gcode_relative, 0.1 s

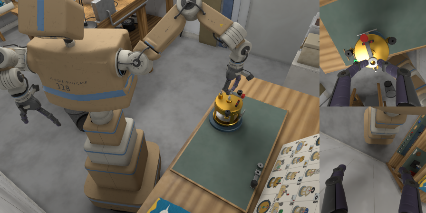R 265 -101 285, 0 0 -100, 0 100 0, 126, tips 0 -74 146, 0 74 147. L -40 670 227, 1 -1 -100, 78 -63 1, 19, tips 0 18 145, 0 -17 145. Base. Camera 773 534 999, -66 -17 -74, -16 98 -8

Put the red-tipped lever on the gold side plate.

T2 G91 G1 X0.4 Y0.2 Z-2.8 A0.0 B0.0 C0.0 S3.7
